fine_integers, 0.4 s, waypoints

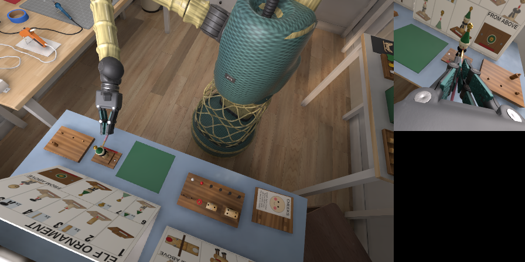R 772 -176 71, 68 51 -53, 60 -80 0, 5. Base. Camera 825 258 734, -39 -24 -89, -66 75 8
77172,-17589,7091,-23822,-7982,-13181,490,0,0,0

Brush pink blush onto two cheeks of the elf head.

77212,-17441,6843,-23825,-7981,-13178,0,-4,0,-5
